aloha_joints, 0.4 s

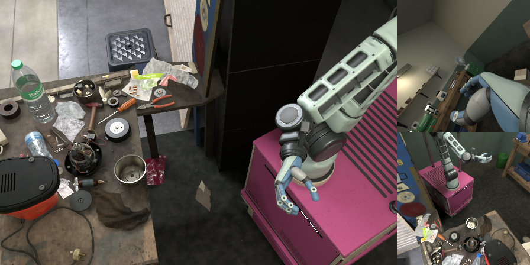R joints 4 -28 10 144 114 51 -23, 584 152 413, 6 100 4, 99 -6 -14, 39, tips 13 14 104, 18 65 105, 3 66 105, -10 64 102, -23 65 92. Camera 973 343 1274, -28 -46 -84, -85 52 0
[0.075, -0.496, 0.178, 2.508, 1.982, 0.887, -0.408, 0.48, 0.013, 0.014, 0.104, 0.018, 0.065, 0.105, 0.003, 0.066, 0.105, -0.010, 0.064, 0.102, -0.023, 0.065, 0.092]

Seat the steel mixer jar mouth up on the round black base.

[0.145, -0.542, 0.190, 2.487, 1.958, 0.632, -0.261, 0.25, 0.014, 0.029, 0.102, 0.018, 0.055, 0.104, 0.003, 0.060, 0.105, -0.010, 0.061, 0.102, -0.023, 0.063, 0.092]
